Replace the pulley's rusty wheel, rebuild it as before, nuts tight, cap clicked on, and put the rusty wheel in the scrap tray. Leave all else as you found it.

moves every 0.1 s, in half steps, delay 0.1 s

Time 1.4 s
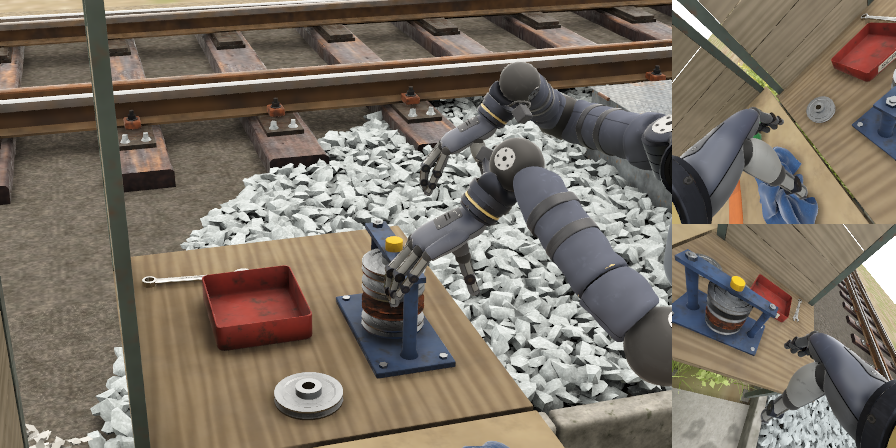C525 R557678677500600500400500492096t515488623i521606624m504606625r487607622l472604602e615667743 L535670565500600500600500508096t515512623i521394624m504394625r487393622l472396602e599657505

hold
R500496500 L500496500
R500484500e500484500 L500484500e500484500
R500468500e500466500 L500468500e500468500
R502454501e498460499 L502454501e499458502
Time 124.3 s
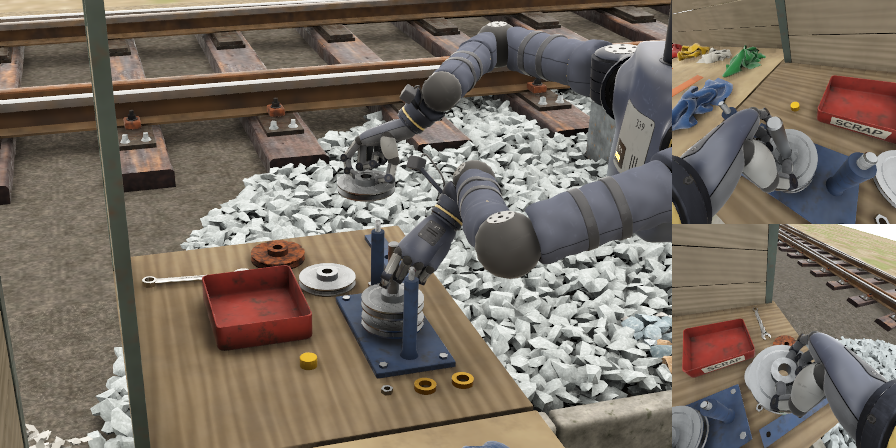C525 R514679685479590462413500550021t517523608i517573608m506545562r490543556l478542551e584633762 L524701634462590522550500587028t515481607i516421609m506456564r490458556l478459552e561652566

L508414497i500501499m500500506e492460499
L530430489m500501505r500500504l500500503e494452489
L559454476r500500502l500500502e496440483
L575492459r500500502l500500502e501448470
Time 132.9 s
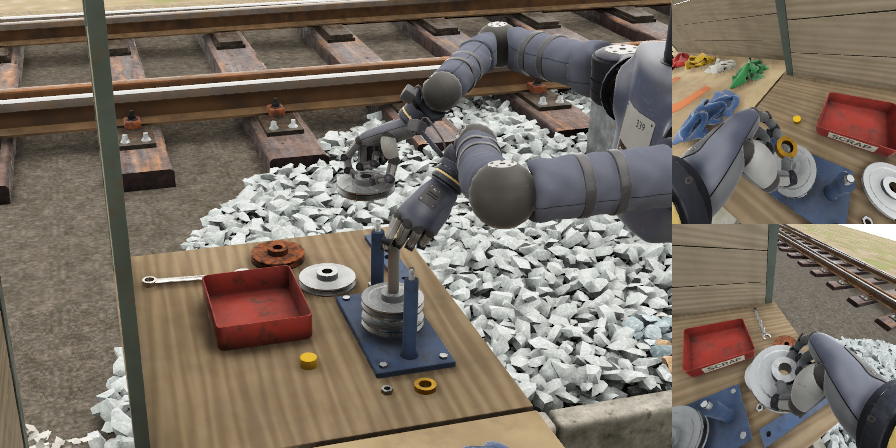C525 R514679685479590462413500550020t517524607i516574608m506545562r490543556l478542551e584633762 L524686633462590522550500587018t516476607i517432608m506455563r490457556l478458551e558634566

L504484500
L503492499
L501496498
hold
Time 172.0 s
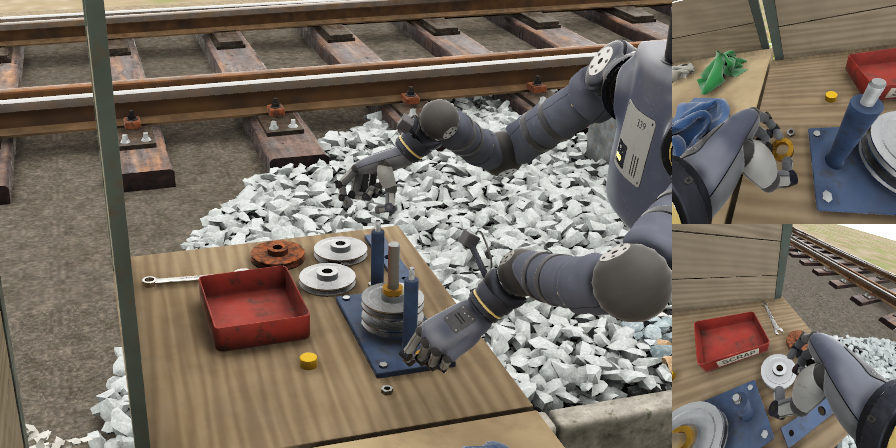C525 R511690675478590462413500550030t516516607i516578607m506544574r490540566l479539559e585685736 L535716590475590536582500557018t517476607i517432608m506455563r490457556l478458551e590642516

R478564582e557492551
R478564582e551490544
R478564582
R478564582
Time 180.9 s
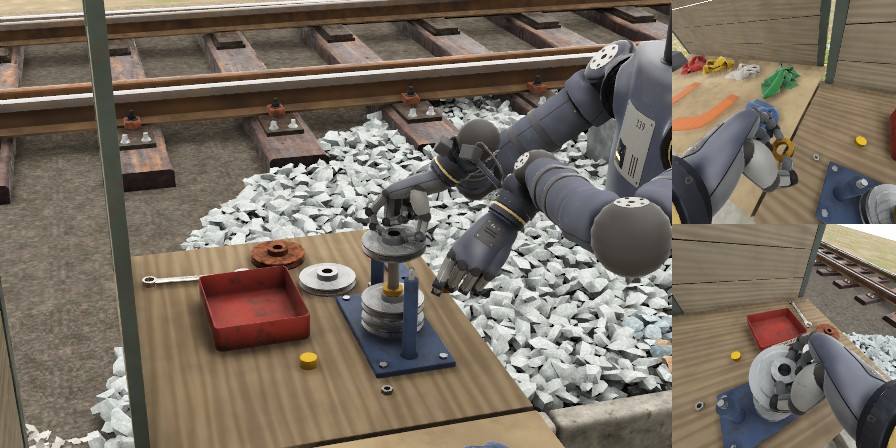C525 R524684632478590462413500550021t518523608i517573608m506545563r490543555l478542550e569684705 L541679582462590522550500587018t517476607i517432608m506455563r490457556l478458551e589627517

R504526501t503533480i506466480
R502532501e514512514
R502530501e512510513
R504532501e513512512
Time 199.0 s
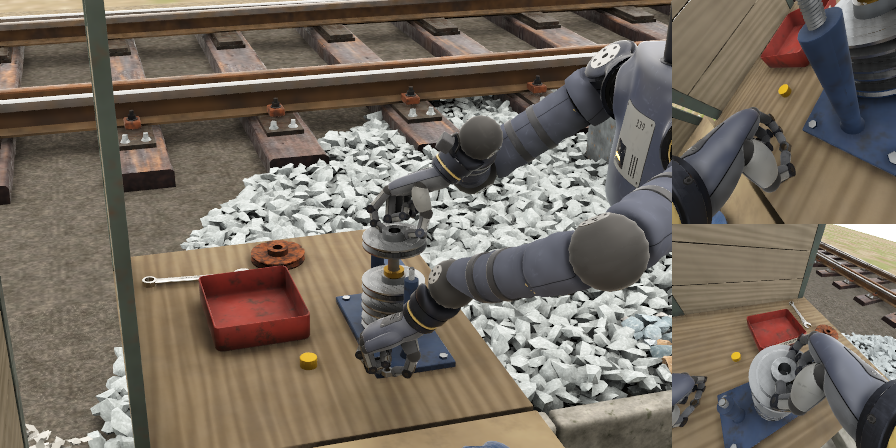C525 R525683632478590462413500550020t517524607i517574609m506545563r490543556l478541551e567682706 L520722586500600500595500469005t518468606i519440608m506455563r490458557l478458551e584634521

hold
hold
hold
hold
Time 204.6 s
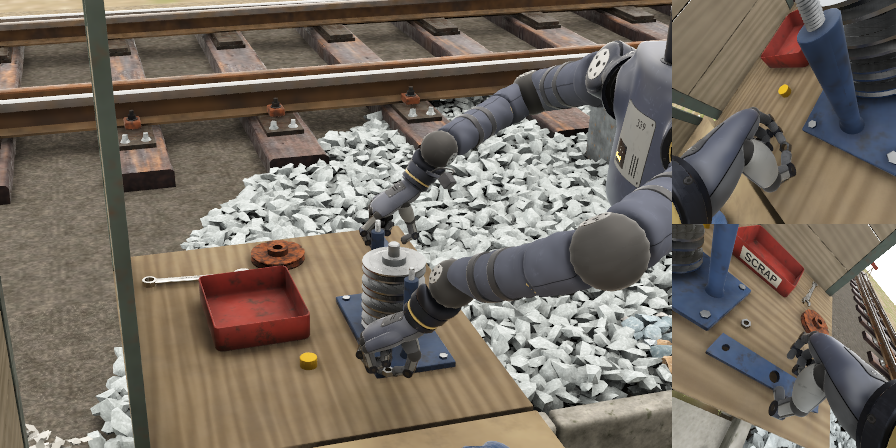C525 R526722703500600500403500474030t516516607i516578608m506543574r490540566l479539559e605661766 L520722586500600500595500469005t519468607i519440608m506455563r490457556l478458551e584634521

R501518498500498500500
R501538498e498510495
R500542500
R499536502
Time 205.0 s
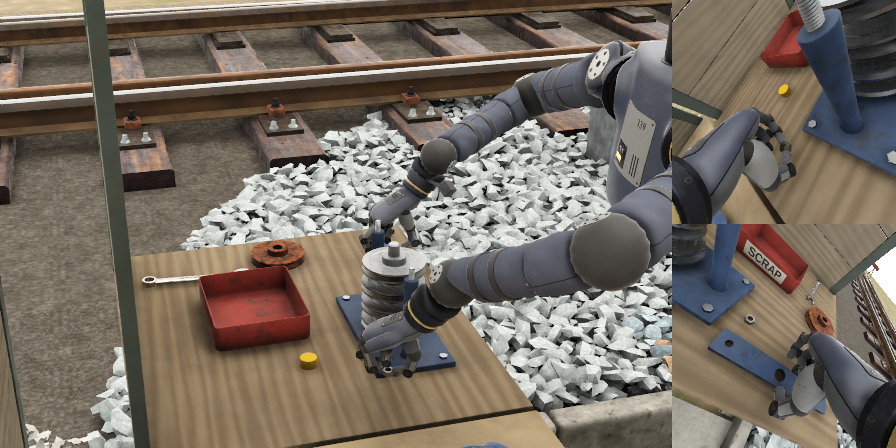C525 R526727702500600500404500473030t516516607i516578608m506543574r490540566l479539559e605662766 L520722586500600500595500469005t519468607i519440608m506455563r490457556l478458551e584634521

R502524501
R503512499
hold
R500502500
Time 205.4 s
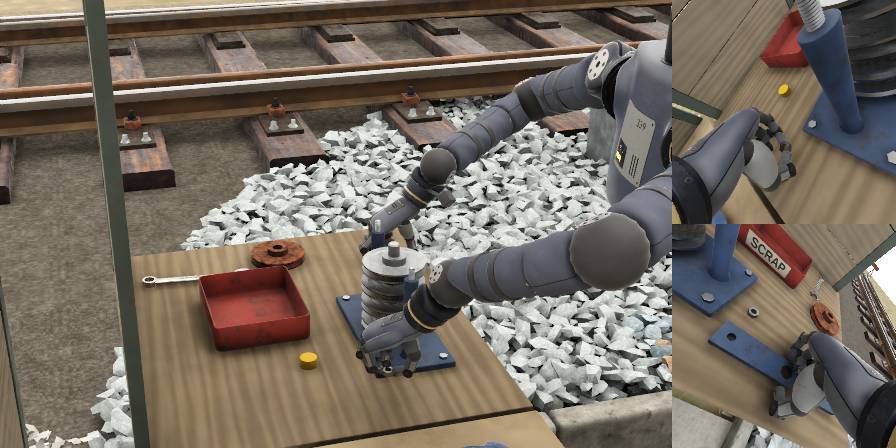C525 R526731702500600500404500473030t516516607i516578608m506543574r490540566l479539559e605664765 L520722586500600500595500469005t519468607i519440608m506455563r490457556l478458551e584634521

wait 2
Rt500505500i500495500
hold
Ri501495500
Rt501504499i501495500
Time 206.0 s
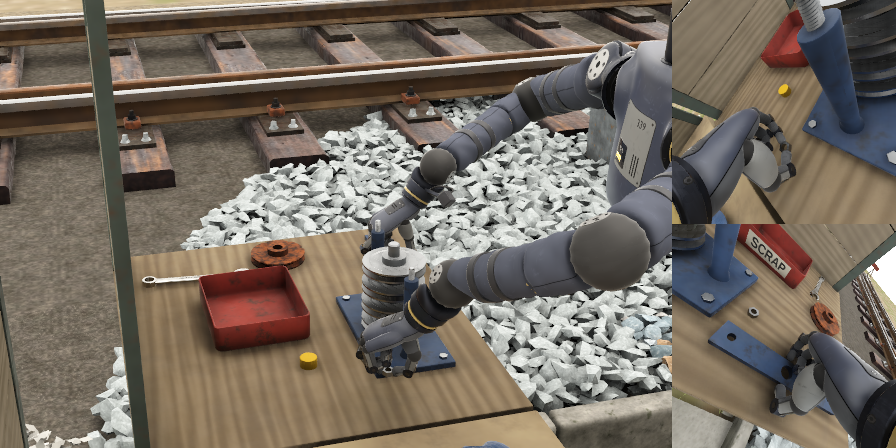C525 R526731702500600500404500473024t516519607i516574608m506543574r490540566l479539559e605665765 L520722586500600500595500469005t519468607i519440608m506455563r490457556l478458551e584634521

Rt500498500i500495500
Ri500495500
Rt500501499i500498499
Rt500509498i501493497m500500498r500500498l500500498
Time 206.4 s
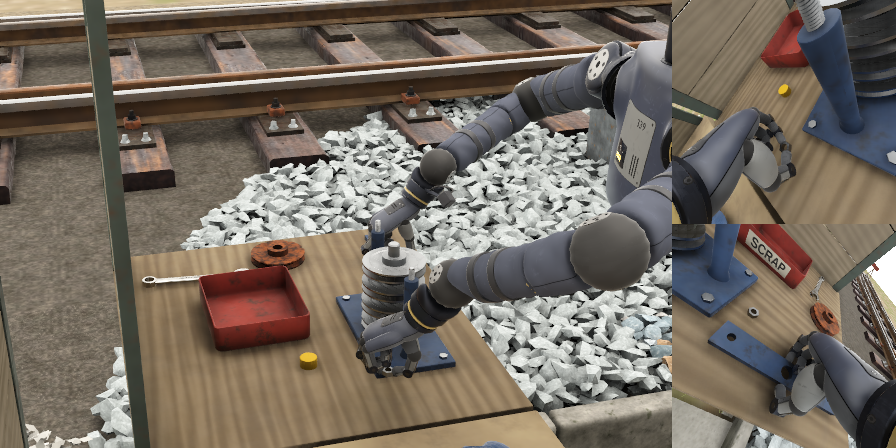C525 R526731702500600500404500473023t516518607i517570608m506543574r490540566l479539559e605665765 L520722586500600500595500469005t519468607i519440608m506455563r490457556l478458551e584634521

Rt501515496i502488494m500500497r500500497
R502498501t501515496i502486494m500500497l501500497
R500490500t502515496i503484494m500500497r500500497
R500480500t502515495m500500497r500500497l501501498
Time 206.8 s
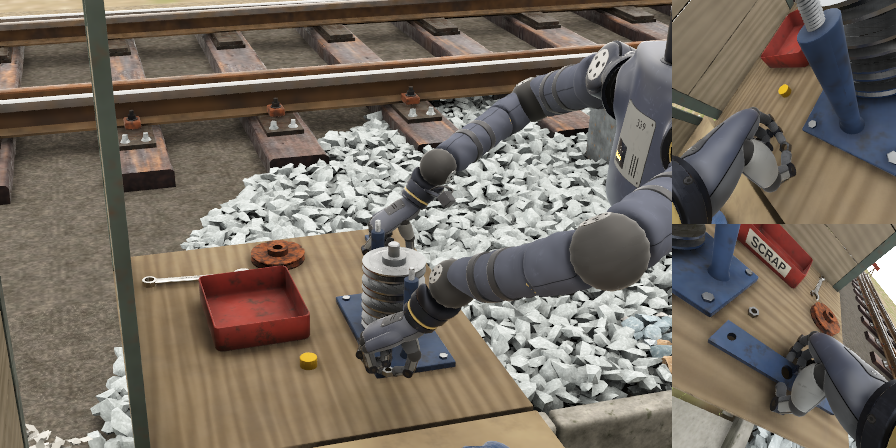C525 R526731702500600500404500473020t516521607i517570607m506543571r490540563l479540557e605665765 L520722586500600500595500469005t519468607i519440608m506455563r490457556l478458551e584634521

R498462499m500500497l500500498
R501452498t501516494m500500497r500500497l500500498
R501458498
R500472500m500500497r500501497l500501498
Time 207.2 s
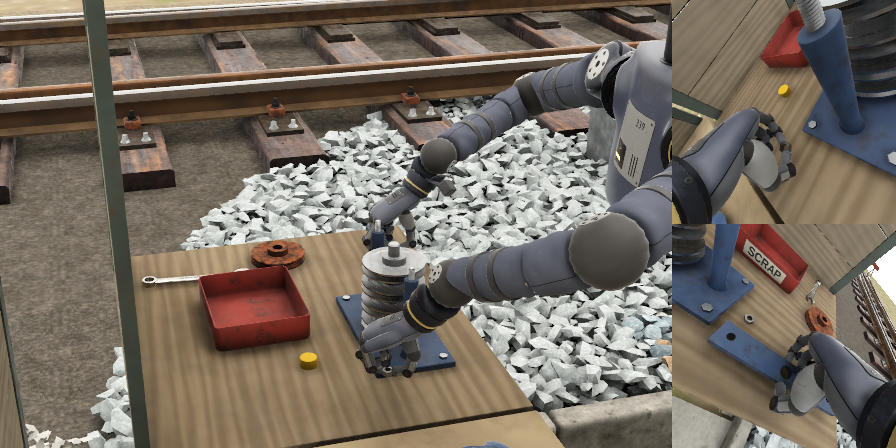C525 R526724703500600500404500473020t517521607i518569608m506543567r490540560l479540554e605661766 L520722586500600500595500469005t519468607i519440608m506455563r490457556l478458551e584634521

hold
hold
Ri502484492m500501498r500501498l500501498
hold
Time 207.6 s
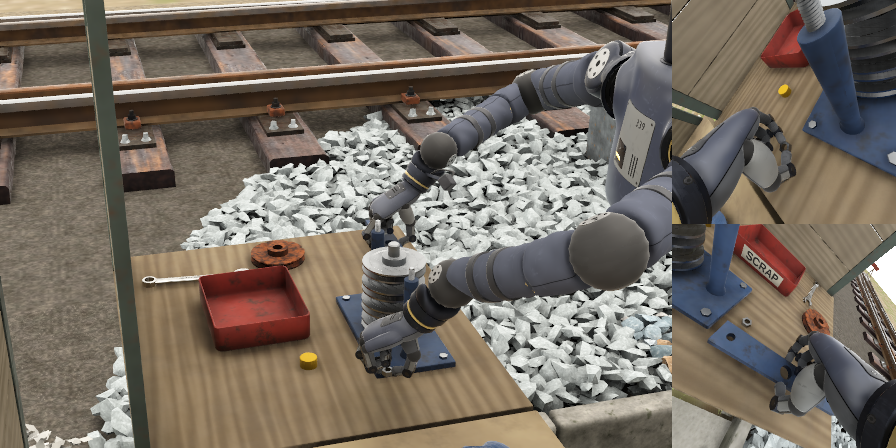C525 R526723703500600500404500473020t517522607i518569608m506543565r490541558l478541552e605661767 L520722586500600500595500469005t519468607i519440608m506455563r490457556l478458551e584634521

R500490496
R500470478m500501499r499502499
R499446459
R498428445
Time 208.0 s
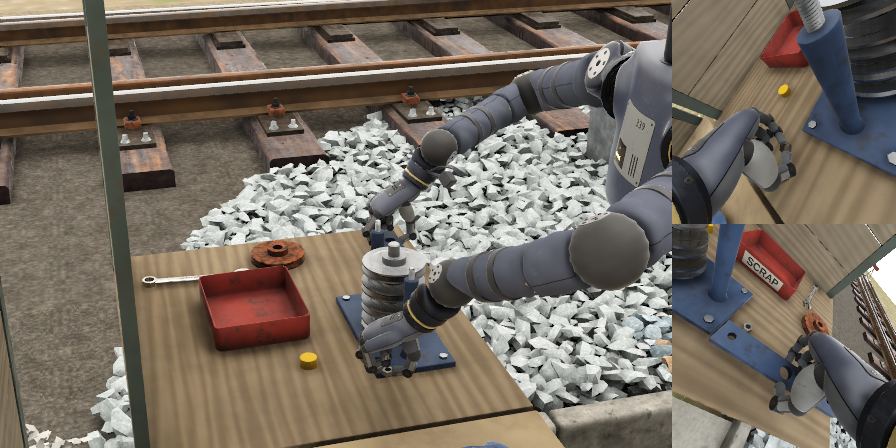C525 R526719700500600500404500473021t517521608i517569608m506545563r490542556l478542551e604661766 L520722586500600500595500469005t519468607i519440608m506455563r490457556l478458551e584634521

R499418439
R498416435498498499500
R498416435
R499418433
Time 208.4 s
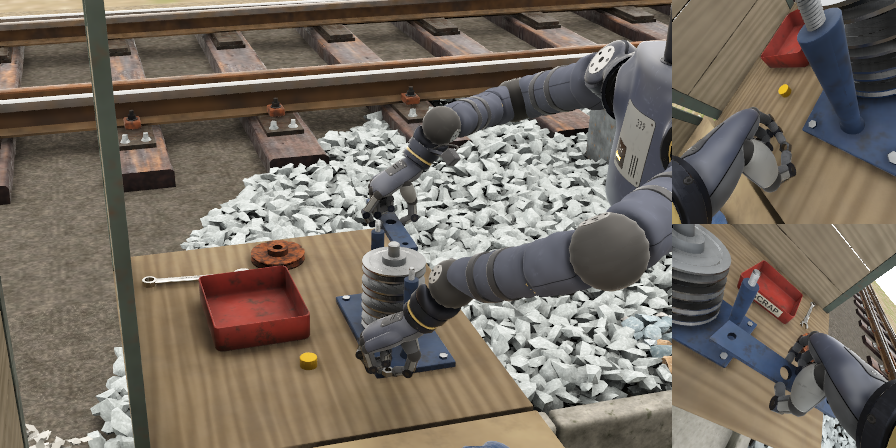C525 R525700684500600499404500473021t517521608i517569608m506545563r489543556l478542551e592664759 L520722586500600500595500469005t519468607i519440608m506455563r490457556l478458551e584634521

R498424430e430502450
R497434421e423502439
R496446412e423506428
R498460404498500499500e427508419
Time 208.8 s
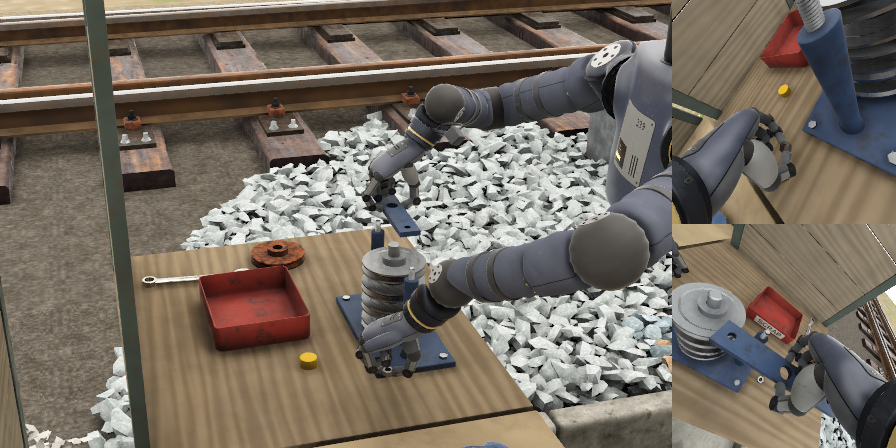C525 R525687670500600499404500473021t517521608i517569608m506545563r489543556l478542551e581665750 L520722586500600500595500469005t519468607i519440608m506455563r490457556l478458551e584634521

R497474400e434508413
R497486400e442508408
R497492400e450506409
R499494407498500499500t499516493e461502415
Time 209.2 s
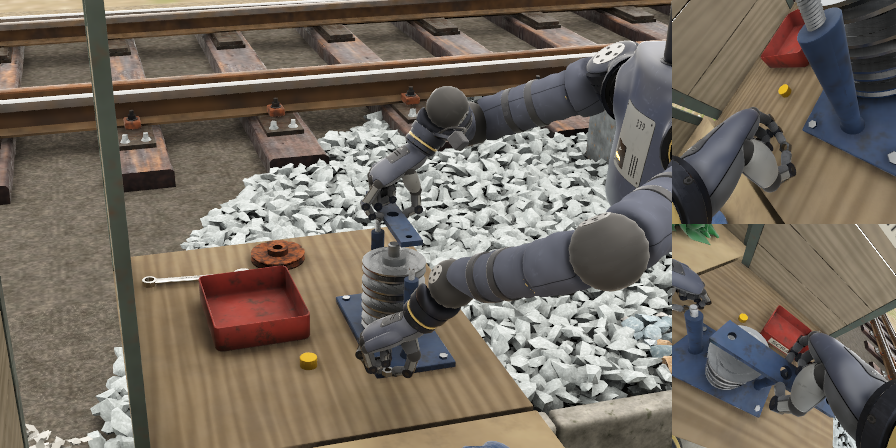C525 R524683648501600499404500473021t517521608i517569608m506545563r489543556l478542551e566667731 L520722586500600500595500469005t519468607i519440608m506455563r490457556l478458551e584634521

R499496418e470500425
R500496446e483498452
R501496477
hold
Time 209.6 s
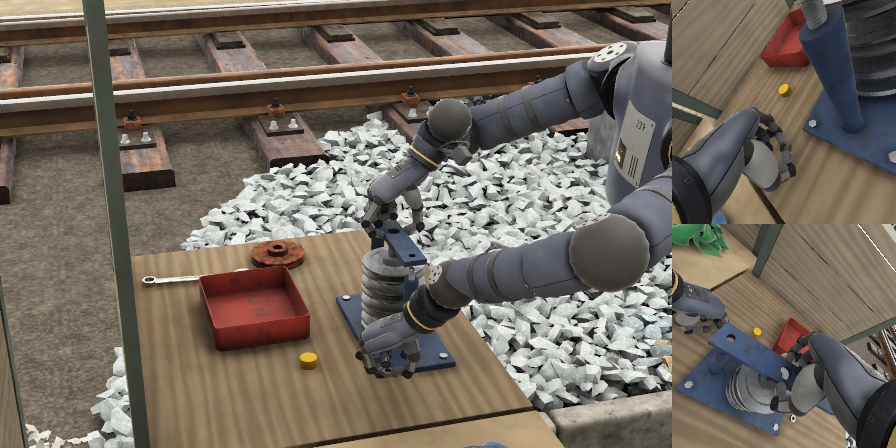C525 R524683633501600498404501473021t516522607i517570608m506545563r489543556l478542551e560667715 L520722586500600500595500469005t519468607i519440608m506455563r490457556l478458551e584634521

hold
hold
Lt499493497
hold
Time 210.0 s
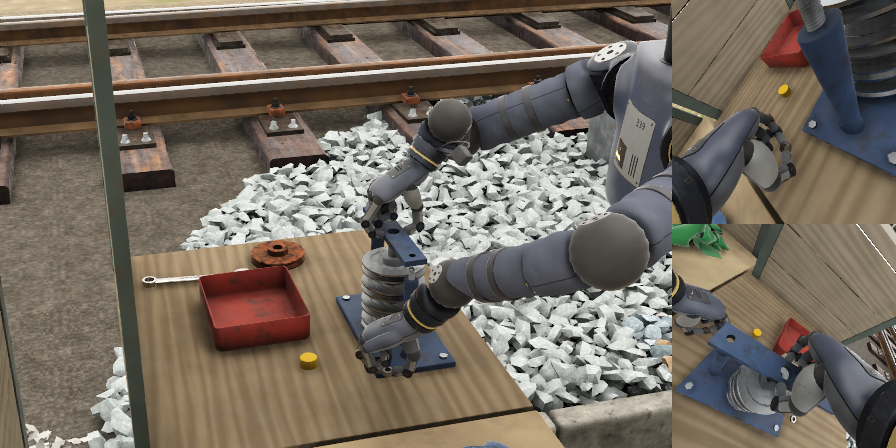C525 R524683633501600498404500473021t516522607i517570608m506545563r489543556l478542551e560667714 L520722586500600500595500469005t519468607i519440608m506455563r490457556l478458551e584634521

hold
hold
hold
hold
hold
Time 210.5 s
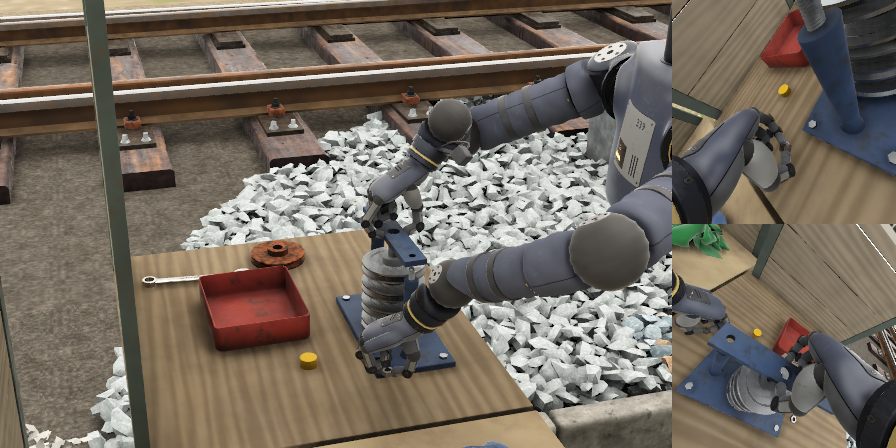C525 R524683633501600498404500473021t516522607i517570608m506545563r489543556l478542551e560667714 L520722586500600500595500469005t518468607i519440608m506455563r490457556l478458551e584634521

R504496501
hold
R502494501
hold
R501498498500502500500
R501504498
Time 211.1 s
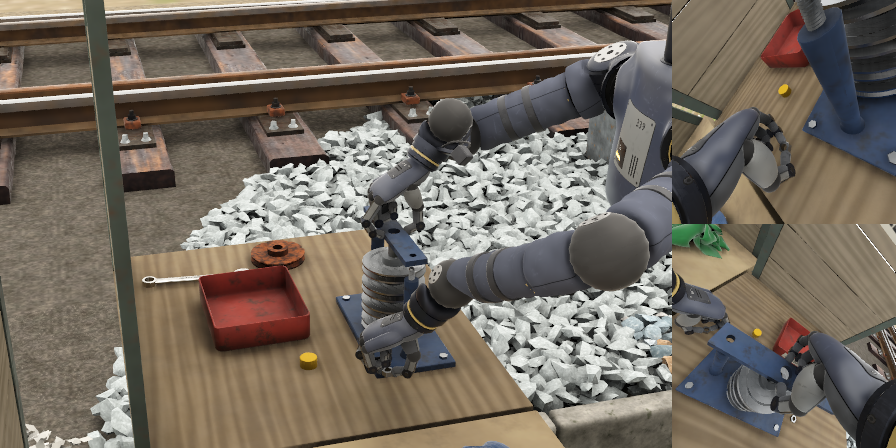C525 R524683633501600498404500473021t516522607i517570608m506545563r489543556l478542551e560667714 L520722586500600500595500469005t518468607i519440608m506455563r490457556l478458551e584634521

R503508499498504499500
R502510501
R502510501
R502510501
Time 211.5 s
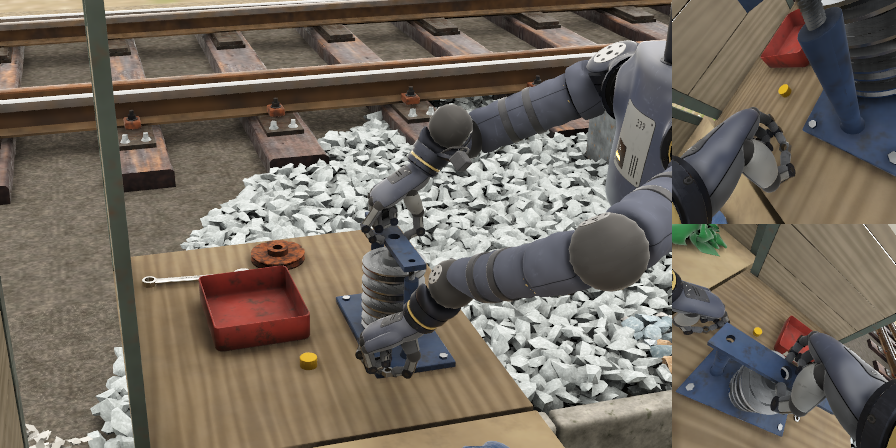C525 R524686633501600497403501475021t516522607i517570608m506545563r489543556l478542551e561669714 L520722586500600500595500469005t518468607i519440608m506455563r490457556l478458551e584634521

R503506499
R500502500
R500498500
hold
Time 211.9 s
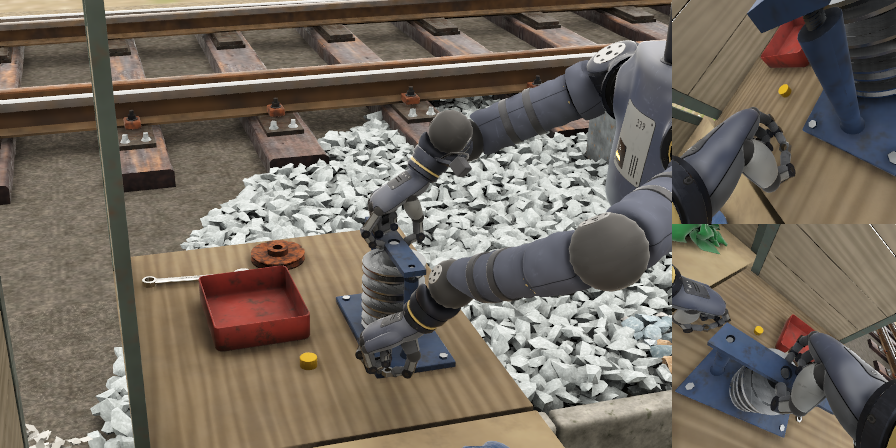C525 R524688633501600497403501475021t516522607i517570608m506545563r489543556l478542551e561670714 L520722586500600500595500469005t518468607i519440608m506455563r490457556l478458551e584634521

hold
R503504499
R503512499
R502512501
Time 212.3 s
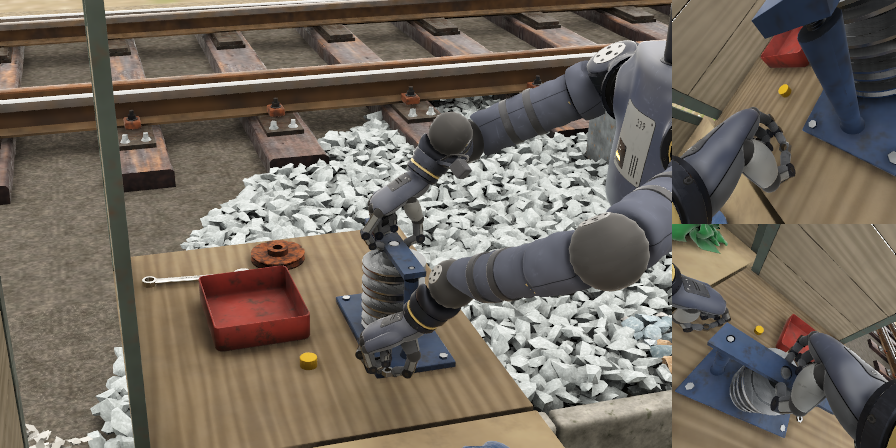C525 R524689632501600497403501475021t516522607i517570608m506545563r489543556l478542551e561670715 L520722586500600500595500469005t518468607i519440608m506455563r490457556l478458551e584634521

R502506501
R502500501
R502498501
hold
Lt501494497
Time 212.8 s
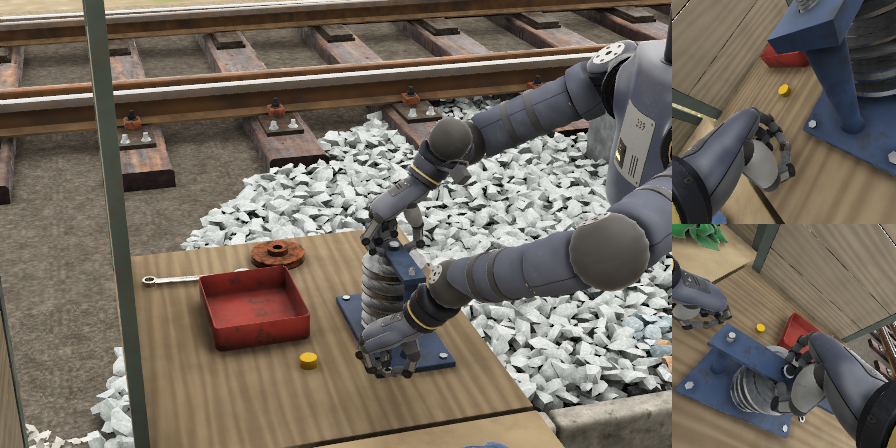C525 R524691633501600497403500475021t516522607i517570608m506545563r489543556l478542551e562671715 L520722586500600500595500469005t518468607i519440608m506455563r490457556l478458551e584634521

hold
hold
R500500500t501508497i502491496
Rt501500500i500499500
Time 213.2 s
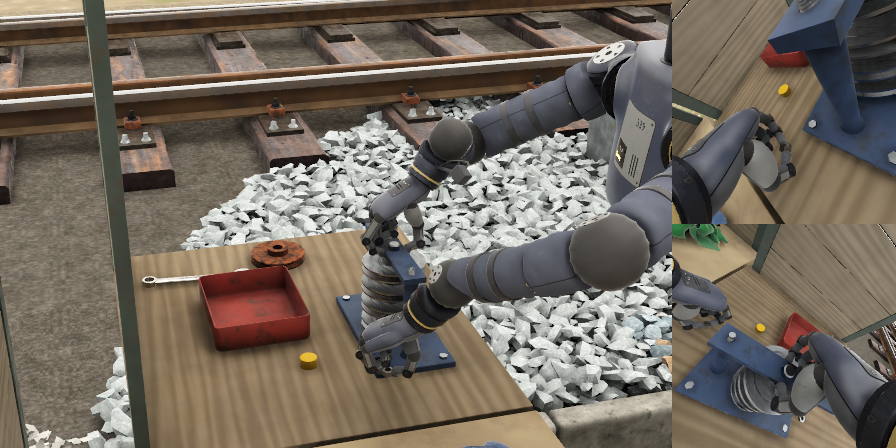C525 R524691633501600497403500475021t516522607i517570608m506545563r489543556l478542551e562671715 L520722586500600500595500469005t518468607i519440608m506455563r490457556l478458551e584634521

Rt500498500i500501500
Rt499497500i499503500
Rt497496500i499504500
R500494500t498494501i499508499m500499503r500499502l500499501 L501496503500498500500
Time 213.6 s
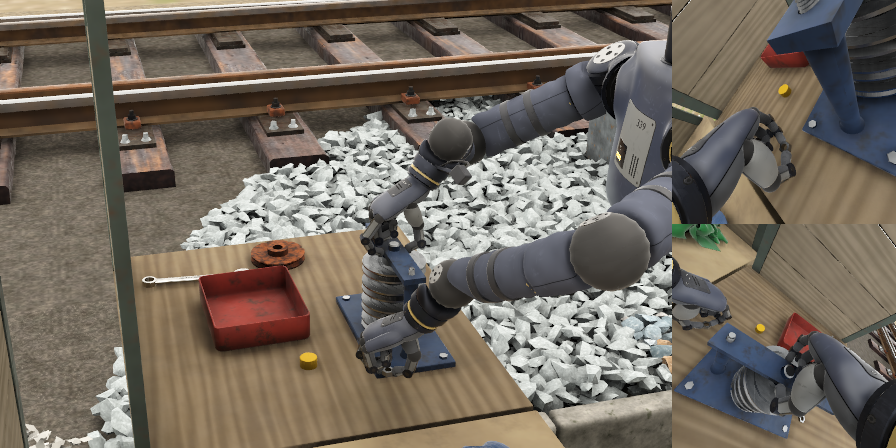C525 R524691633501600497403500475025t515518608i516573609m506545563r489543556l478542551e562671715 L520722586500600500595500469005t518468607i519440608m506455563r490457556l478458551e584634521

R502470501t500496500i499506499m500499506r501497503l501497503 L505472509500492500500
R501448509t502499499i500503499r500499505l501498505 L507442516500488500500
R494450541m500500506r500499503 L509420521500484500500
R486466576502500501500m500500505r500501505l500500502 L514412525500480500500e499458502
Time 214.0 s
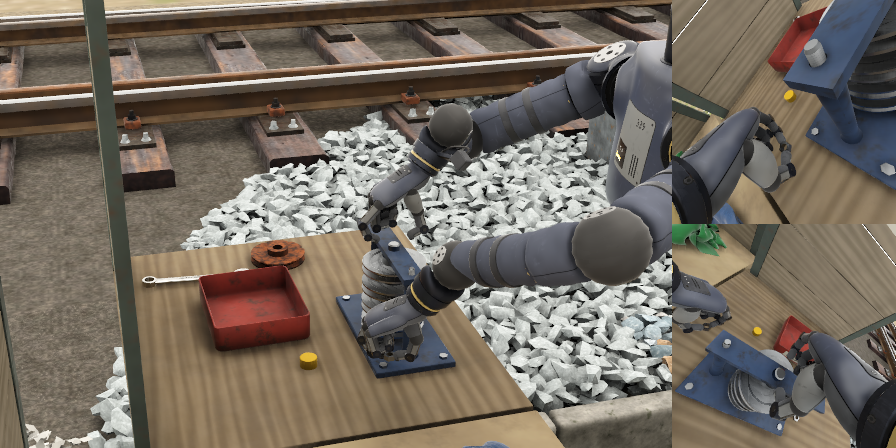C525 R524684634501600497403500475031t515515607i516578608m506544568r490541560l479539555e561669715 L521714588500600500597500475005t518468607i519440608m506455563r490457556l478458551e584631520

R484486599m500499505r500499505l500501503e527484584 L516410530500478500500e494452509
R483504605e541488592 L516410535500478500500e490452515
R483528601r500500502e553498588 L519416544500478500500
R486552589502500501500r500500501l500500501 L524430553498476499500
